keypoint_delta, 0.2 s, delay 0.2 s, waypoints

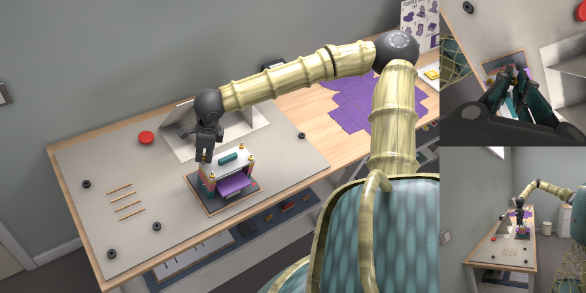R 37 903 685, -1 100 3, 6 -3 100, 12. Base. Camera 1097, 8 78 62, 100 -10 0

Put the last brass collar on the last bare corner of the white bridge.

R500510498502500516501500492 B500500500
